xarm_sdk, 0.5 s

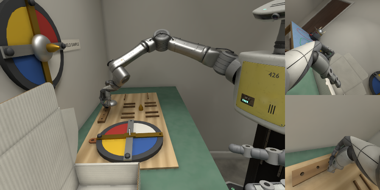R 724 -496 64, 23 8 -97, 47 -88 4, 7, tips 17 34 122, 19 67 123, 7 48 72, -11 45 64. L 538 296 250, 81 -59 2, -58 -81 -9, 104, tips 9 10 133, 25 -112 135, 6 -113 135, -11 -113 131. Base. Camera 747 447 452, -26 -90 -34, -96 29 -4
right.set_servo_cartesian([724.4, -496.1, 64.3, 177.6, -13.7, 28.6])
right.set_gripper_position(61)
right.move_thumb(16.9, 33.7, 121.8)
right.move_index(18.7, 66.7, 123.5)
right.move_middle(7.1, 47.9, 71.8)
right.move_ring(-10.7, 45.4, 63.7)
left.set_servo_cartesian([537.8, 295.9, 249.8, -75.5, -84.6, -140.5])
left.set_gripper_position(850)
left.move_thumb(8.8, 9.9, 133.1)
left.move_index(24.9, -112.5, 134.8)
left.move_middle(6.5, -112.5, 135.3)
left.move_ring(-11.4, -113.2, 131.3)
base.move(0.0, 0.0, 0.0)

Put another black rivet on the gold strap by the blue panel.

right.set_servo_cartesian([673.7, -409.7, 80.3, 177.7, -13.6, 28.6])
right.set_gripper_position(0)
right.move_thumb(16.9, 37.3, 120.8)
right.move_index(18.3, 64.4, 121.8)
right.move_middle(7.1, 48.1, 71.8)
right.move_ring(-10.7, 45.0, 64.1)
left.set_servo_cartesian([537.6, 296.4, 249.7, -74.8, -84.6, -141.1])
